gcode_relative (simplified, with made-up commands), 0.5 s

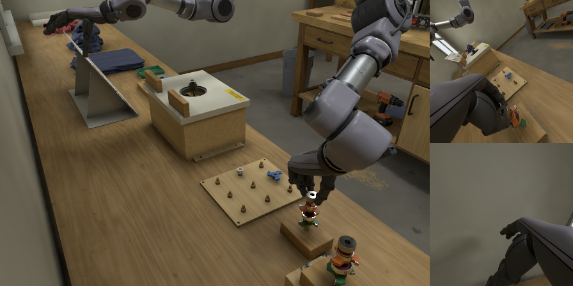R 679 -174 1189, 58 -12 -80, 66 -50 56, 96, tips 15 -12 123, 26 105 124, 5 106 125, -16 106 122, -40 102 103. L 350 526 979, 0 0 -100, 14 99 0, 18, tips 15 -29 125, 22 -62 126, 5 -62 125, -12 -42 56, -28 -40 51. Base. Camera 795 921 1463, -40 -75 -53, -87 49 -3

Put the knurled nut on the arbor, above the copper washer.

T2 G91 G1 X0.9 Y1.0 Z-1.1 A0.2 B0.0 C9.6 S20.4
T2 M100 (thumb) -0.1 14.9 3.6
T2 M100 (index) 1.1 -12.2 3.4
T2 M100 (middle) 0.0 -7.6 2.2
